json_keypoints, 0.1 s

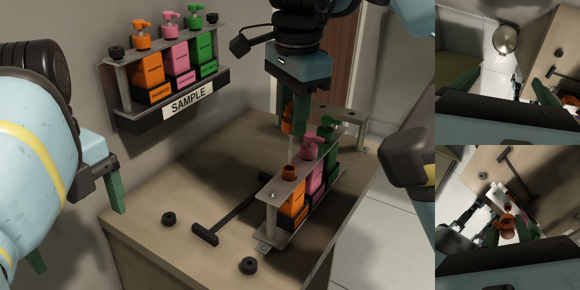R 390 -4 1021, 0 0 -100, 85 -53 0, 33. L 518 322 978, 0 0 -100, 0 -100 0, 110. Base. Camera 162 465 1309, 54 -65 -54, -79 -61 -6
{"right": {"points": [389.5, -3.9, 1140.5, 367.7, 9.9, 1020.4, 412.3, -17.7, 1020.6]}, "left": {"points": [517.6, 321.6, 1098.3, 517.6, 256.7, 978.3, 517.6, 386.7, 978.3]}, "base": [0.0, 0.0, 0.000]}

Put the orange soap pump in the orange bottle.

{"right": {"points": [389.9, -4.8, 1136.5, 370.7, 7.1, 1016.5, 410.2, -16.8, 1016.6]}, "left": {"points": [517.5, 321.7, 1098.3, 517.5, 256.7, 978.3, 517.5, 386.7, 978.3]}, "base": [-0.1, -0.1, 0.000]}
